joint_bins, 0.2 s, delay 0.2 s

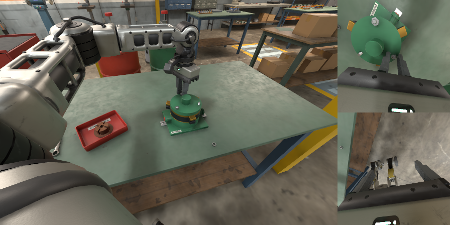R joints 118 58 -95 122 -67 98 -115, 341 -215 1067, 0 0 -100, 0 -100 0, 110. L joints 97 45 -96 83 -85 89 -160, 514 257 958, 0 0 -100, 31 95 0, 21. Torso joints 392. Base. Head 34 43. Camera 109 46 1271, 61 41 -68, 56 -83 0

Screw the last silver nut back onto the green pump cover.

128 128 128 128 128 128 128 255 134 127 131 127 132 136 134 48 128 128 128 128 128 128
